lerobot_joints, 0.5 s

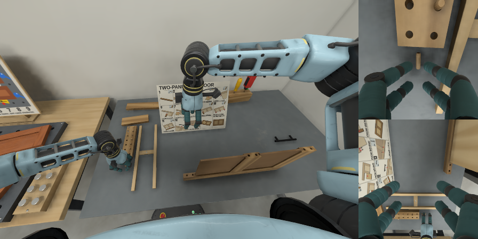R joints 115 32 -104 108 -70 83 72, 417 -77 305, 0 0 -100, -100 -1 0, 56, tips 19 -36 131, 19 36 131, -19 36 131, -19 -36 131. L joints 65 62 -101 111 -109 68 -35, 359 257 26, -11 -1 -99, 4 -100 0, 15, tips 19 16 131, 19 -16 131, -19 -16 131, -19 15 131. Torso joints 769. Base. Camera 129 -7 663, 62 -7 -78, -10 -99 0
{"right_j1.pos": 114.7, "right_j2.pos": 32.3, "right_j3.pos": -104.3, "right_j4.pos": 108.4, "right_j5.pos": -70.4, "right_j6.pos": 82.9, "right_j7.pos": 71.5, "right_grip.pos": 50, "right_thumb_x.pos": 18.6, "right_thumb_y.pos": -36.1, "right_thumb_z.pos": 131.3, "right_index_x.pos": 18.6, "right_index_y.pos": 36.0, "right_index_z.pos": 130.8, "right_middle_x.pos": -18.6, "right_middle_y.pos": 36.0, "right_middle_z.pos": 131.2, "right_ring_x.pos": -18.6, "right_ring_y.pos": -36.2, "right_ring_z.pos": 131.4, "left_j1.pos": 65.4, "left_j2.pos": 62.0, "left_j3.pos": -101.1, "left_j4.pos": 110.7, "left_j5.pos": -108.5, "left_j6.pos": 67.8, "left_j7.pos": -34.8, "left_grip.pos": 14, "left_thumb_x.pos": 18.6, "left_thumb_y.pos": 15.5, "left_thumb_z.pos": 131.0, "left_index_x.pos": 18.6, "left_index_y.pos": -16.0, "left_index_z.pos": 131.0, "left_middle_x.pos": -18.6, "left_middle_y.pos": -16.0, "left_middle_z.pos": 130.9, "left_ring_x.pos": -18.6, "left_ring_y.pos": 15.3, "left_ring_z.pos": 130.8, "t1.pos": 768.6, "forward.pos": 0.0, "left.pos": 0.0, "turn_left.pos": 0.0}

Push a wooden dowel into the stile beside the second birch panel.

{"right_j1.pos": 114.6, "right_j2.pos": 32.1, "right_j3.pos": -104.3, "right_j4.pos": 108.1, "right_j5.pos": -70.4, "right_j6.pos": 83.0, "right_j7.pos": 71.4, "right_grip.pos": 50, "right_thumb_x.pos": 18.6, "right_thumb_y.pos": -36.2, "right_thumb_z.pos": 131.3, "right_index_x.pos": 18.6, "right_index_y.pos": 35.6, "right_index_z.pos": 130.8, "right_middle_x.pos": -18.6, "right_middle_y.pos": 36.0, "right_middle_z.pos": 131.3, "right_ring_x.pos": -18.6, "right_ring_y.pos": -36.2, "right_ring_z.pos": 131.3, "left_j1.pos": 64.1, "left_j2.pos": 60.7, "left_j3.pos": -101.6, "left_j4.pos": 109.1, "left_j5.pos": -110.1, "left_j6.pos": 66.3, "left_j7.pos": -34.2, "left_grip.pos": 14, "left_thumb_x.pos": 18.5, "left_thumb_y.pos": 15.8, "left_thumb_z.pos": 131.1, "left_index_x.pos": 18.6, "left_index_y.pos": -16.3, "left_index_z.pos": 131.1, "left_middle_x.pos": -18.6, "left_middle_y.pos": -15.9, "left_middle_z.pos": 131.0, "left_ring_x.pos": -18.6, "left_ring_y.pos": 15.6, "left_ring_z.pos": 130.9, "t1.pos": 768.4, "forward.pos": -0.1, "left.pos": -0.2, "turn_left.pos": 0.0}
